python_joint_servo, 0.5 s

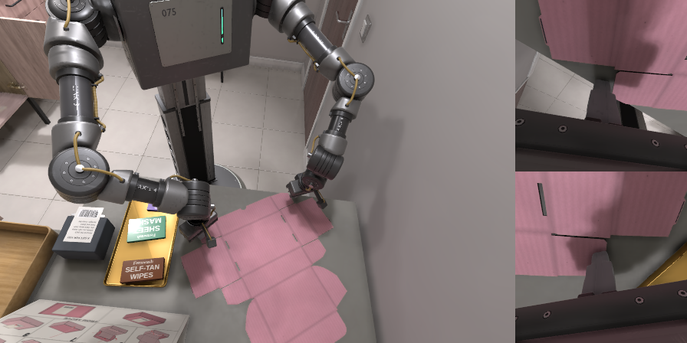R joints 69 20 -104 85 -69 -16 138, 480 -169 17, -3 -2 -100, 28 -96 1, 0. L joints 75 17 -115 71 -66 6 136, 491 207 16, -24 2 -97, -17 -99 2, 0. Torso joints 864. Base. Camera 832 -240 874, -47 35 -81, 49 87 9
right.servo_j([1.212, 0.356, -1.812, 1.488, -1.202, -0.287, 2.404])
right.gripper.move(0.000)
left.servo_j([1.308, 0.305, -2.006, 1.245, -1.159, 0.102, 2.373])
left.gripper.move(0.000)
torso.move(0.864)
base.move(0.000, 0.000, 0.000)

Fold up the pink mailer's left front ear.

right.servo_j([1.196, 0.350, -1.817, 1.455, -1.181, -0.290, 2.379])
left.servo_j([1.299, 0.268, -2.006, 1.206, -1.169, 0.116, 2.373])
